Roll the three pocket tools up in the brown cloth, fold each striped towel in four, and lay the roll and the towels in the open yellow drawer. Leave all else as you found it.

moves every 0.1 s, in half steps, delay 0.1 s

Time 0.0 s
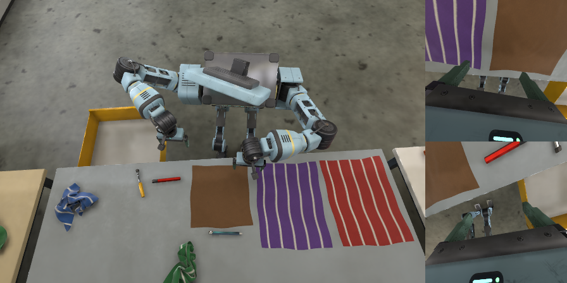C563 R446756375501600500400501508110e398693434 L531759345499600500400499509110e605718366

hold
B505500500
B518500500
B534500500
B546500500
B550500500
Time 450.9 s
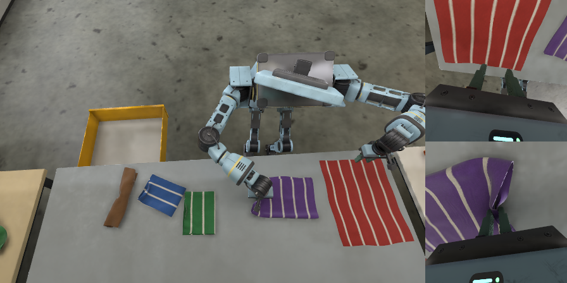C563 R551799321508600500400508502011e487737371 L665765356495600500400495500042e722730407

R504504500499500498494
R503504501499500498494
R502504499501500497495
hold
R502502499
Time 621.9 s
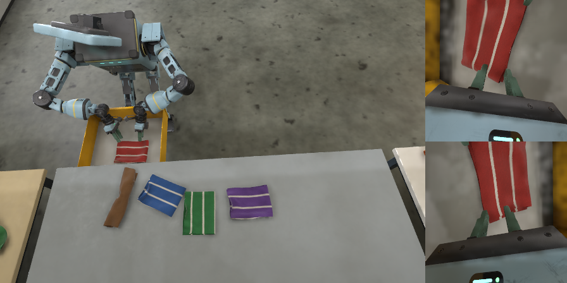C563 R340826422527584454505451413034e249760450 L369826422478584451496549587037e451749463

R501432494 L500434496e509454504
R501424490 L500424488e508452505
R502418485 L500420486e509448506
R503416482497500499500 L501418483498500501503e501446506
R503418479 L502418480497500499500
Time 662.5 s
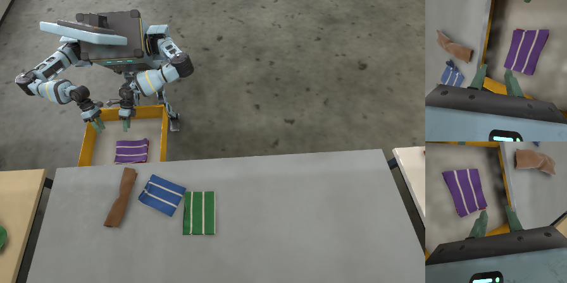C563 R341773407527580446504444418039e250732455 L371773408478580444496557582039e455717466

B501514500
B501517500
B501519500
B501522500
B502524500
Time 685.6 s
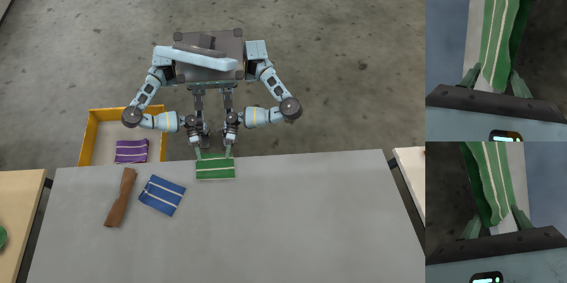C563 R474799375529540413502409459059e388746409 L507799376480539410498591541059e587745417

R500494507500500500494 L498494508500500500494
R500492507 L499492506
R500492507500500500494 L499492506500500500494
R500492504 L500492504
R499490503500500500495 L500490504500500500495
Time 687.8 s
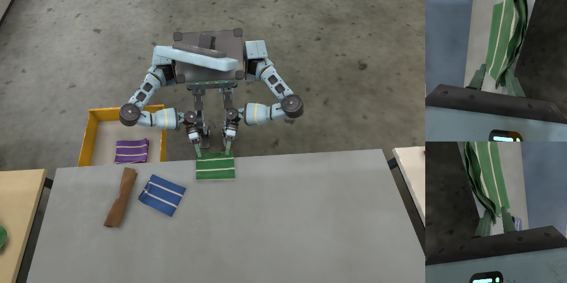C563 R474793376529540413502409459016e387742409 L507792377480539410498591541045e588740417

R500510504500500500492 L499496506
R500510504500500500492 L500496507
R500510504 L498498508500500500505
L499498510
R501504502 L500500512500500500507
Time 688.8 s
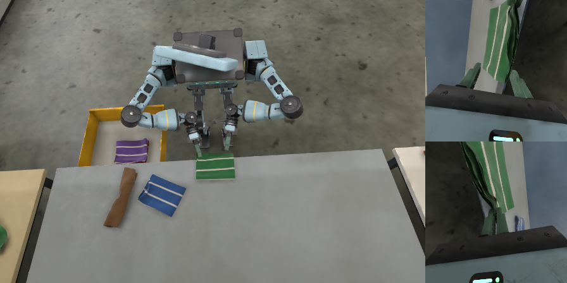C563 R474796377529540413502409459005e388745409 L506793385480540410498591541071e587743416

L499530503500500500508e493518497
L501534497e494522499
L501530497e494520499
L501520497
hold
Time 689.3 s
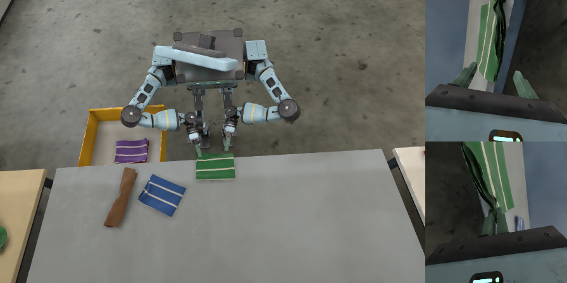C563 R474796377529540413502409459005e388745409 L506801386480540410498591541080e585748416

L500500500
hold
L499500498500500500503
L501502487506500501500
L503506475513500501503
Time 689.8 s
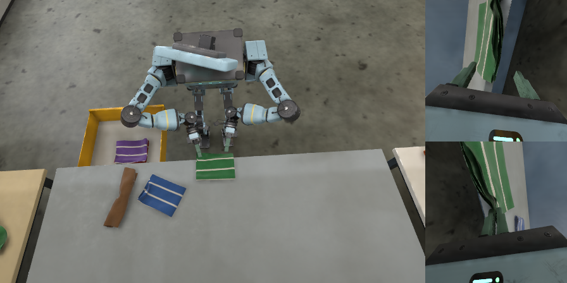C563 R474796377529540413502409459005e388745409 L506801384480541411498591542083e586747416

L504508465514500500500
L502506458514500500500
L502504454512500500500e504478502
L504502453507500500500e501482502
L502500458506500501500e501488502
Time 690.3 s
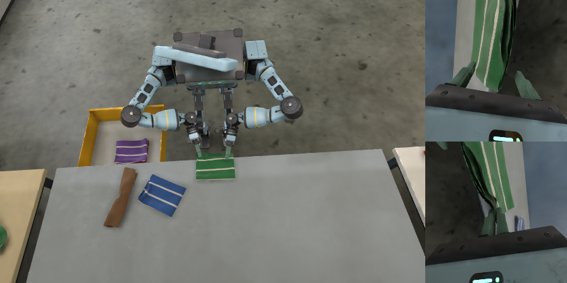C563 R474796377529540413502409459005e388745409 L507802373480550416498586552086e588743417

L501498468506500501497e503486501
L501494483
L501494497502500499497
L501492502
L501492502
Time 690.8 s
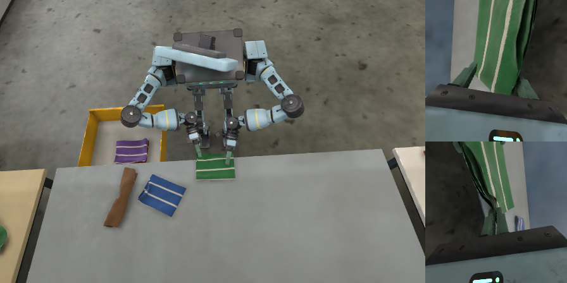C563 R474796377529540413502409459005e388745409 L507801369479553417497584554080e588740417

hold
hold
hold
L499498503500500500497
hold
L499496506500500500496
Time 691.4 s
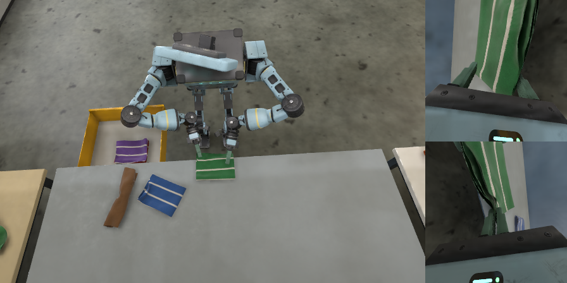C563 R474796377529540413502409459005e388745409 L507800369480553417497584554077e589740417

L499496510500500500493
L499496513
L500494514498500501495
L500496514
L500494514500500500495
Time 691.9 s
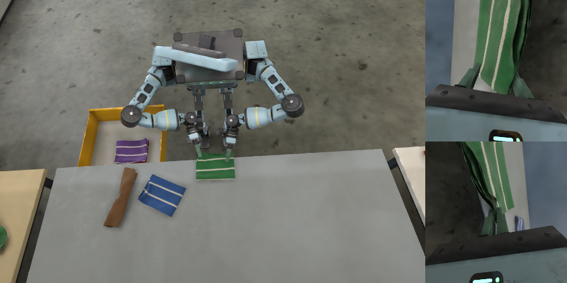C563 R474796377529540413502409459005e388745409 L507799372479552417497584554065e589740417

L500496514
L499494513497500499495
L499492510494500499500
L499492510494500499495
L499492510496500500500
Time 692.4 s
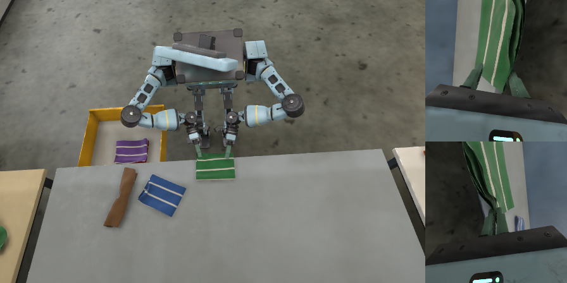C563 R474796377529540413502409459005e388745409 L507797376480550416498586552051e589740417

L500492507493500500495
L500488504493500500500
L499488503493500500497
L499486498490500499500e496496498
L499488498490500499500e493496497
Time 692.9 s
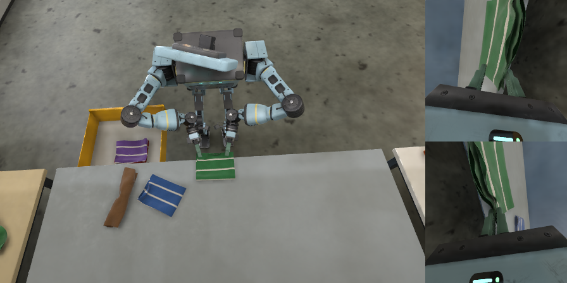C563 R474796377529540413502409459005e388745409 L507795377480545413498589546042e588740417

L500488496493500500500e494496499
L501490494493500500500
L500492496
L500498500500500500497
L500498500500500500500
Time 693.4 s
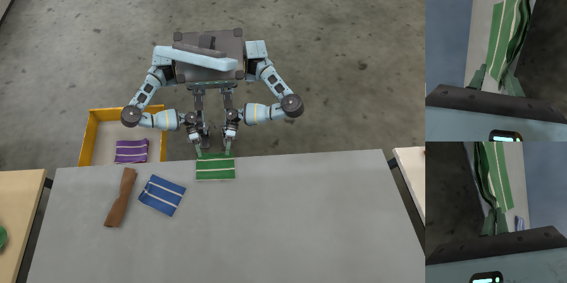C563 R474796377529540413502409459005e388745409 L507792376480539410498591541042e588739417

hold
hold
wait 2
L500504500500500500492
L501508502500500500484
L499510503
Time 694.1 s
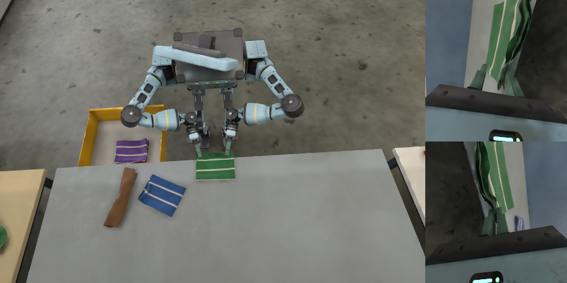C563 R474796377529540413502409459005e388745409 L507792376480539410498591541028e588740417

L500510504500500500492
L500512504
L500512504500500500493
L499510503
R499500498 L499508503500500500495
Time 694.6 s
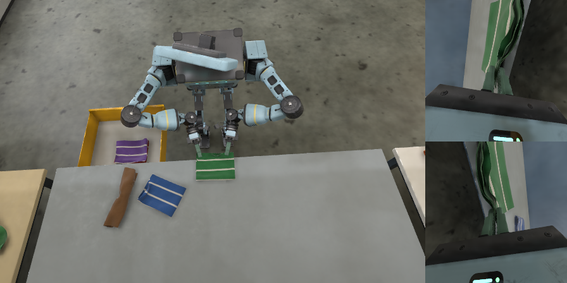C563 R474796377529540413502409459005e388745409 L507795377480539410498591541007e588743417

L499508503
hold
hold
hold
R501492497503500501500 L501492497504500500500
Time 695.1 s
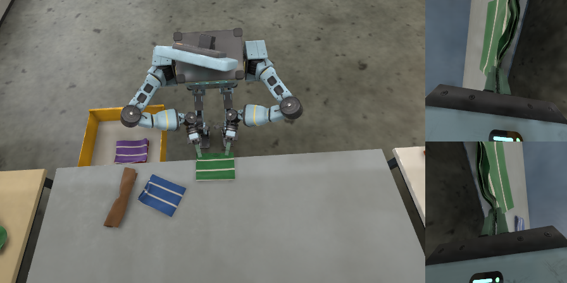C563 R474796377529540413502409459005e388744409 L507796378480539410498591540004e587743416

R500480493507500500500 L500482493507500500500
R503466489509500499500e493462504 L500468488510500501500e508462505
R500460486509502499500e493456504 L500460486510500501500e507456507
R500460486509500499500 L501460487510500501500e508458509
R501466487509500499500 L501466487508500502500
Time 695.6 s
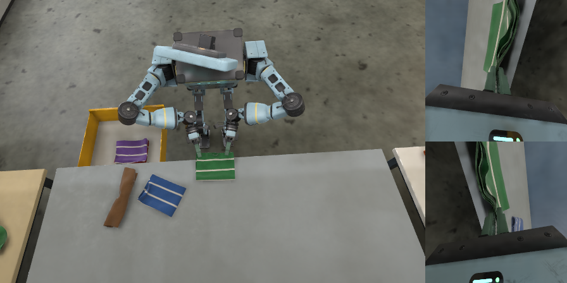C563 R474789374529545416502412453005e386736410 L507789375480545413498588547004e589734418

R500480493 L500480493506500501500
R501494497503500501500
R500500500
hold
hold
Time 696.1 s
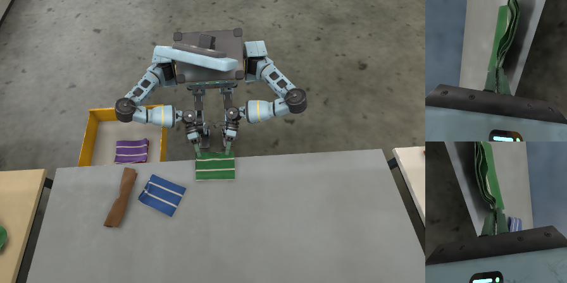C563 R475786373529549418503413450005e385733411 L507786374479548415497587550004e590732419

R499488491506500501500 L502488492507500500500
R501474483513500501500 L501476483514500500500
R501462476516500499500 L501464476517500501500
R500460474518500498500 L502460473517500501500
R500456474516500499500 L502456473517500501500
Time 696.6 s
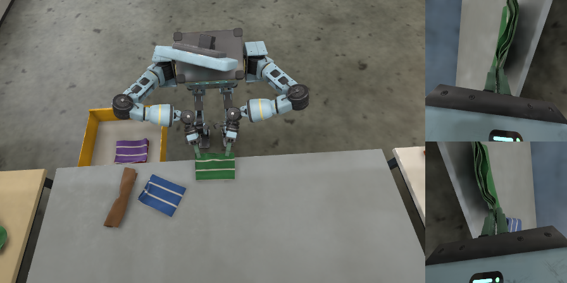C563 R475779368529557423503419441005e384726413 L507779369479557421497581559004e592725421

R502454473517500501500e502454511 L503456475517500501500e500456514
R501454476519500500500e507452512 L501454476520500502500
R502454477522500501500e506460510 L501456478522500501500
R502454480523500500500e510466508 L501456478523498500500
R500456481523500500500 L502456480524498501500
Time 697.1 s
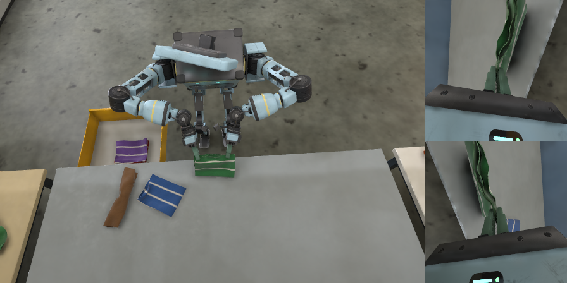C563 R475767362528571435504432427005e385715416 L507767363479571432497569573004e591714424

R500458488523500500500 L501460487523500502500
R501462494522500501500 L501464494523500502500
R502466499519500500500 L500468500520500502500
R500472500516500499500 L499470503517500501500
R499476503514500500500 L499478503514500500500
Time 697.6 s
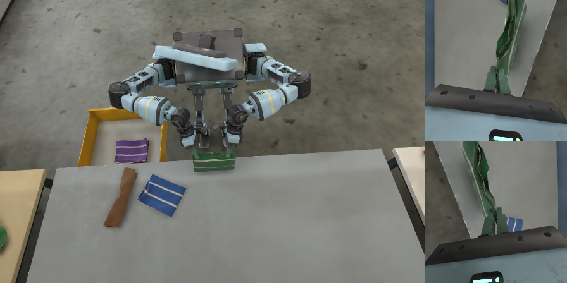C563 R475757360528582450504447416005e387711416 L508757361478582447496553584004e589710425

R499482503513500501500 L499482503513500501500
R501490502507500500500 L500490500510500501500
hold
hold
hold
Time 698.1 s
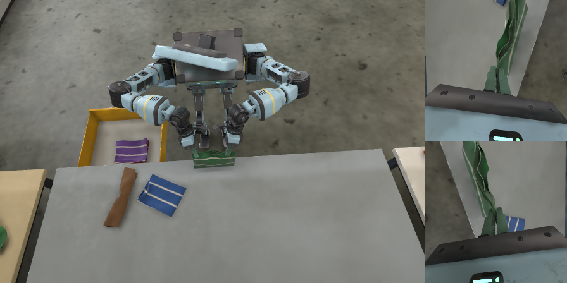C563 R475755361527585455505452413005e388710416 L507755362478585453496548588004e588709424

hold
hold
L501502502
hold
hold
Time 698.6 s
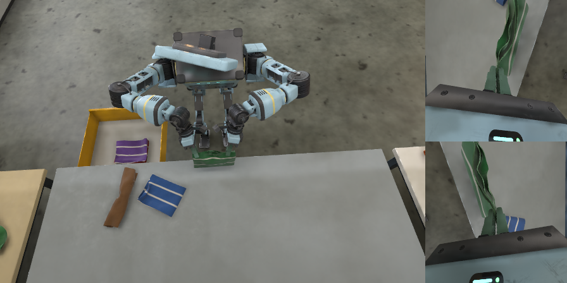C563 R475755361527585454505452413005e388710416 L508755362478585453496548588004e588709425

hold
hold
hold
hold
hold
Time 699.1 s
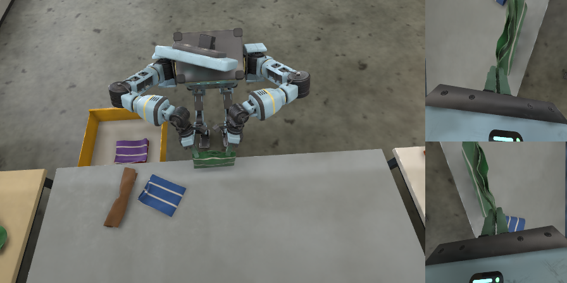C563 R475755361527585454505452413005e388710416 L508755362478585453496548588004e588710425

hold
hold
hold
hold
hold
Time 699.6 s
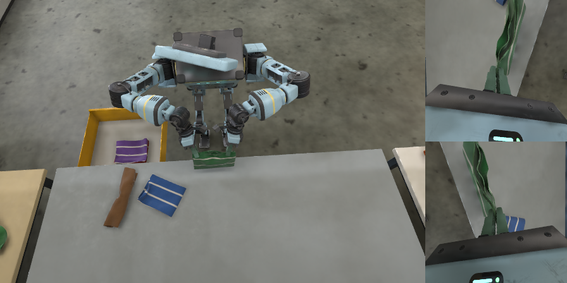C563 R475755361527585454505452413005e388710416 L508755362478585453496548588004e588710425

hold
hold
hold
hold
hold
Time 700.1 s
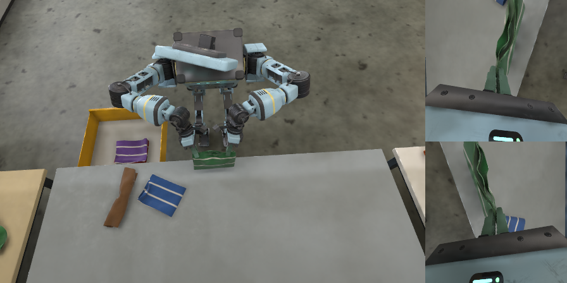C563 R475755361527585454505452413005e388710416 L508755362478585453496548588004e588709425

hold
hold
B497498500
B488494500
B476487500
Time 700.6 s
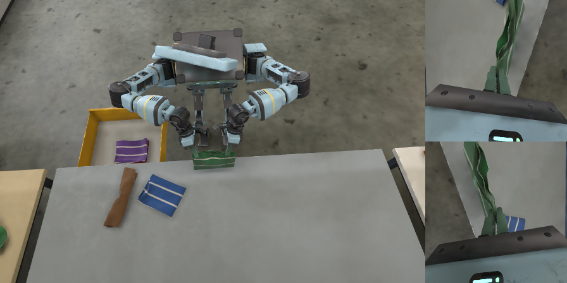C563 R474755362527585455505452412005e387710418 L507755363477585453496547588004e587710426

R497496507500500500500 B464481500
B454476500
B448472500
R498498501 B446471501
B448472501
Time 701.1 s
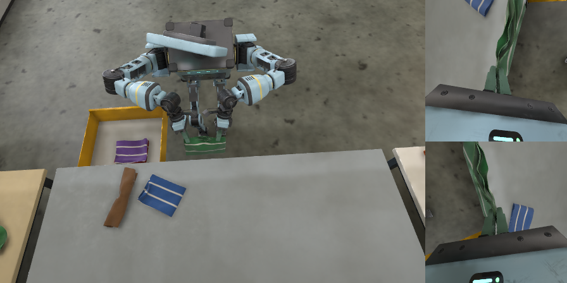C563 R460755386527585455505452412005e373710442 L492755387478585453496548588004e573710450

B453475500
L502502499500500500500 B461480500
L502502496 B471485500
B484492500
B495497500
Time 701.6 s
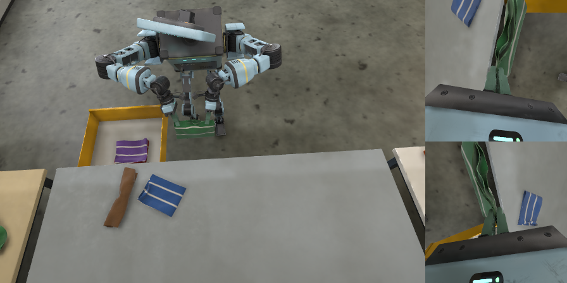C563 R449754405527585454505452413005e362710460 L481754406478585452496548587004e562709469

B501498500
B502495500
B500491500
B499488500
B499485500
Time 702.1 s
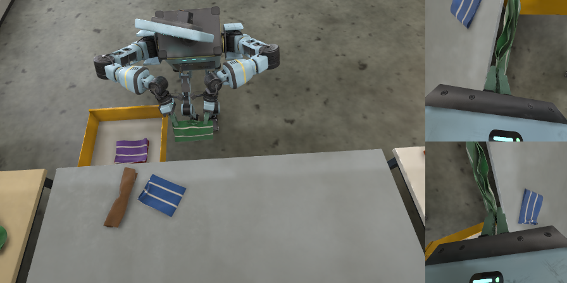C563 R446754404527585455505452412005e359710460 L478755405478585452495548588004e558709468

R500500500 B499483500
B499480500
B499477500
B499475500
B499473500
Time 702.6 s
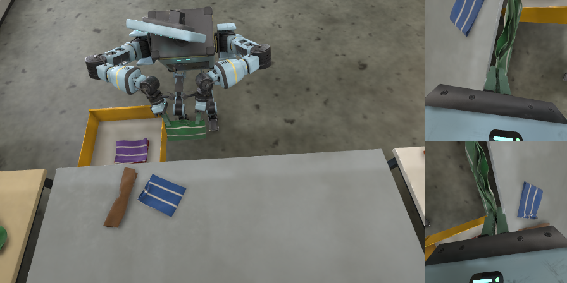C563 R435754404527585455505452412005e348710459 L467755405478585452496548588004e547709468

B500471500
B500468501
B499466501
B499465500
B499464500
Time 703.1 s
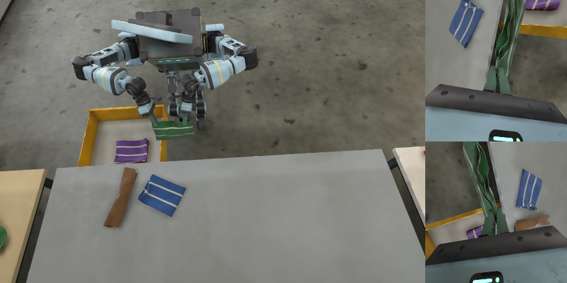C563 R417754403527585455505452412005e330710459 L450755405478585452495548588004e530709468

B499463500
B499462500
B499461500
B499461500
B499460500
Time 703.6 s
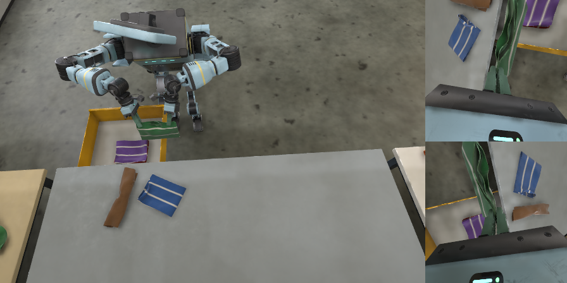C563 R397754403527585455505452412005e310710458 L429755404478585452495548588004e509709467

B499460500
B499460501
B499461501
B499462500
B499463500
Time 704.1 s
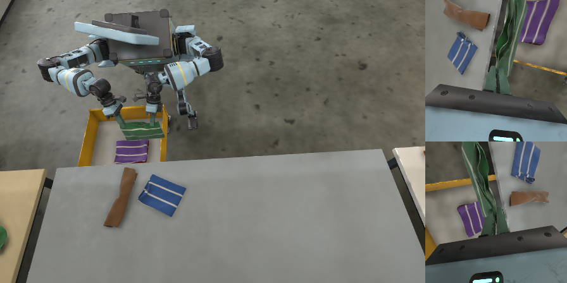C563 R375754402527585455505452412005e288710457 L408755403478585452495548588004e488709467

B499464500
B499465500
B499466500
B499468500
B499471500
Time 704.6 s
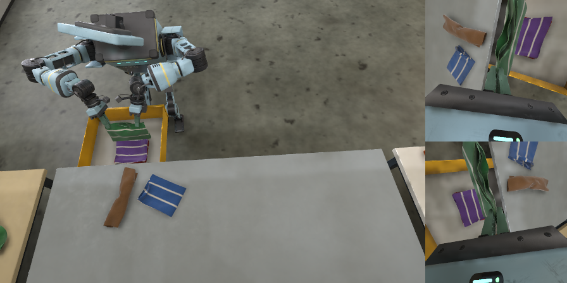C563 R357754402527585455505452412005e270710457 L389755403478585452495548588004e469709466

B499473500
B499475501
B500477501
B500480500
B500482500
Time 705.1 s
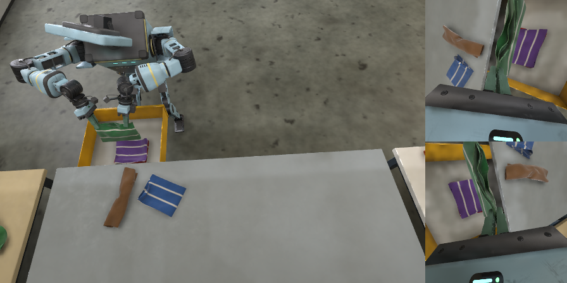C563 R344754401527585455505452412005e257710456 L376755403478585452495548588004e456709466

B499485500
B499488500
B500492500
B500494500
hold
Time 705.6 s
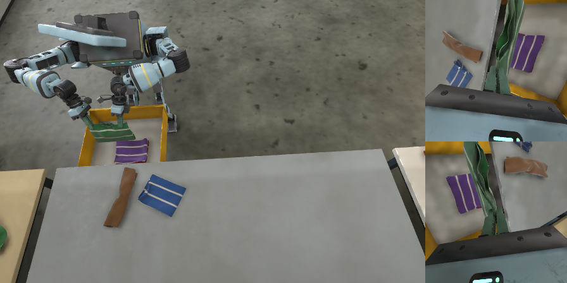C563 R338754401527585455505452412005e251710456 L370755402478585452495548588004e450709466

hold
hold
hold
hold
hold
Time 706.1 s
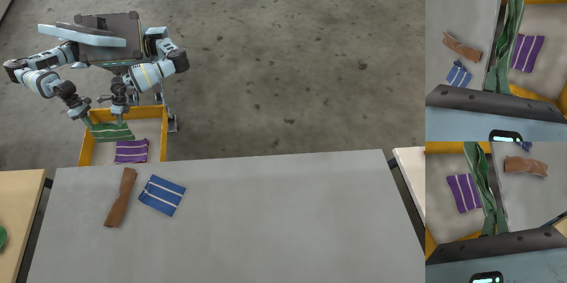C563 R338755401527585455505452412005e251710456 L370755402478585452495548588004e450709466

hold
hold
hold
hold
R502518492 L502518492
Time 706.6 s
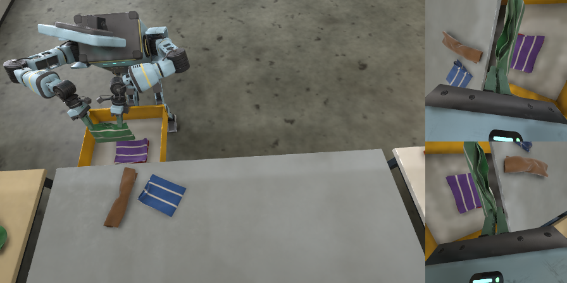C563 R338754401527585455505452412005e251710456 L370755402478585452495548588004e450709466

R503536482503500501500 L504536483503500501500
R503552475 L504550476
R503556475503500501500 L504556472503500501500
R503558475 L505558473503500501500
R503560475502502499500e512524485 L504560476504500500500e491526486
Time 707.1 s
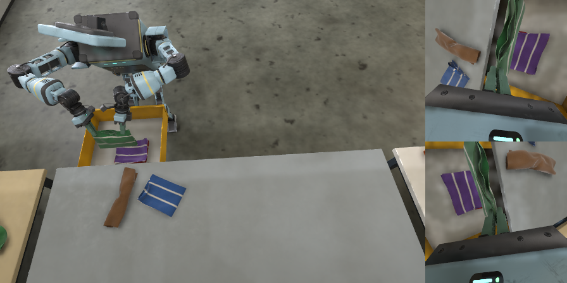C563 R339767395527586457505454411005e253717452 L371768396477586454495546589004e449717462

R501562478 L504560476e489524486
R500558481503500501500 L502558480e491528486
R500560481 L501558483e491530486
R500558481 L501560483503500501500e494528490
R499558487 L501558487
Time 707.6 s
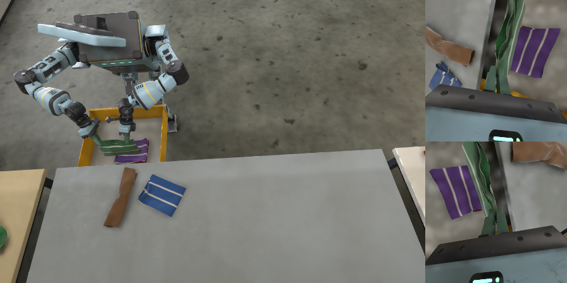C563 R339784390527587458505456410005e256724449 L372784391478587456495544590004e447724458

R499552491502500499500 L501552490
R500546496500500500500 L501546494
R501540497 L500542500497500499500
R501538502496500500500 L499536503
R499536503496500500500 L500534504497500499500
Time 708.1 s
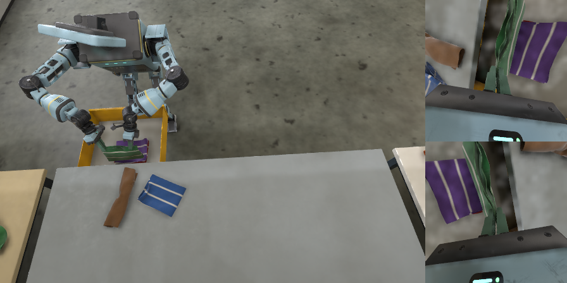C563 R339796388527586458505455411005e257731447 L372796389478587455495545589004e446731457

R498536508496500500500e497512499 L500536507496500500500
R498538515493500500500e496510500 L500540514493500500500
R498542527493500500500 L499542529493502500500
R498542539493500500500 L497540537493500500500
R498544546491500501500 L497544544492500498500e512518504
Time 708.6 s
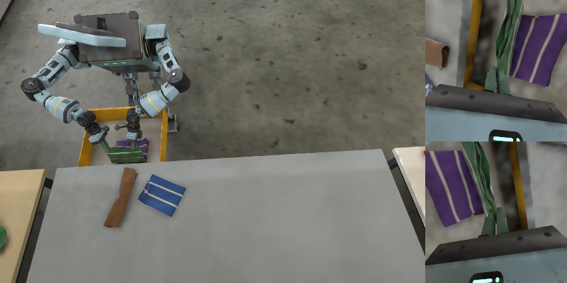C563 R339807394527584453505450414005e255736447 L371807395478584450495550586004e448736457

R498544546491500501500 L496542547492500498500e512522504
R498544546493500500500 L498542546493500500500e509528504
R498544546493500500500 L498544546491500501500
R497544544490500499500 L497542544490500499500
R497544544488500500500 L497542544490500499500
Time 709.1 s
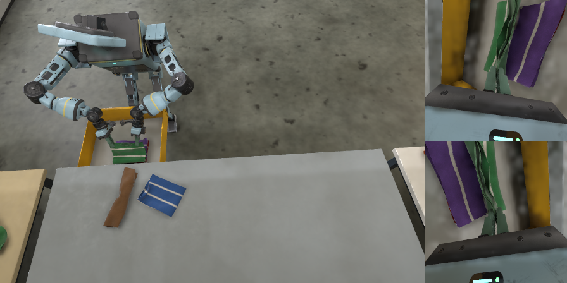C563 R338818406528579446504442418005e252745448 L371818407478579443496558582004e451745458

R497540540489500502500 L498540539490500499500
R498534534491500501500 L498534534490500499500
R498528527491500501500 L499526529490500499500
R499522522491498501500 L499520522490500499500
R499516517493498500500 L499516517492502498500
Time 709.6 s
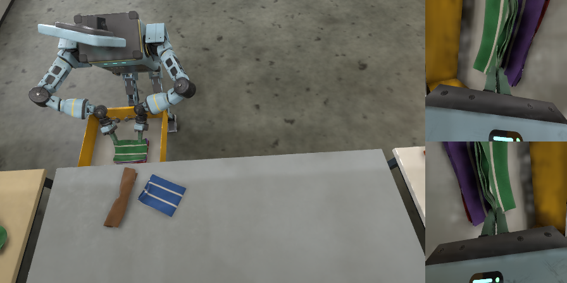C563 R338826415528574439504435424005e251754450 L370827416479574436496565576004e452755460

R499512513493500500500 L499512513493500500500
R500506507 L498506508496500500500
hold
hold
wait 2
R501500497500500500504 L501498497502500499510
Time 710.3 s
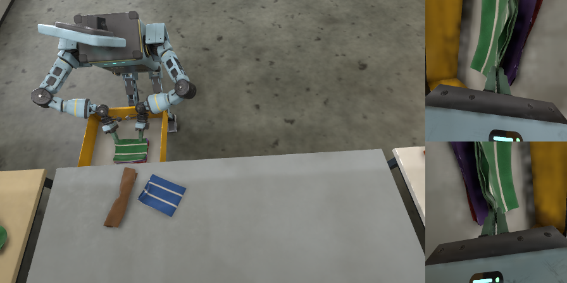C563 R338828416528572436504433426005e251757450 L370828418479572434496567574004e452757460

R501498497502500499511 L500496496503500501513
R500494496504500500500e502484496 L499496494504500500500
R500494493504500500509 L501496494504500500508e497484495
R501494494504500500500 L500494496504500500500
R500496500506500501503 L499494498506500501503
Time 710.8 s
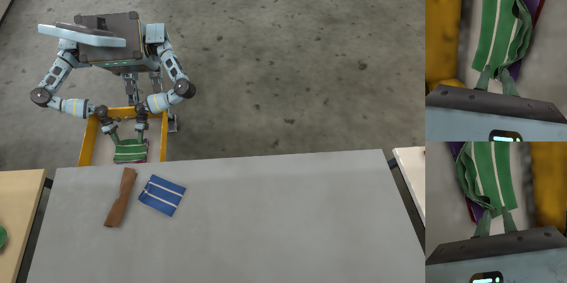C563 R338827415528574439504435424025e251754449 L370827416479574436496565576025e451754459

R499496510510500501500 L499496510510500501500
R499498522514500500503 L500498523514500500503
R499496529517500501500 L499496529517500501500
R499490529517500501504 L498492527517500501504
R501476521516500499500 L498476520515500502500
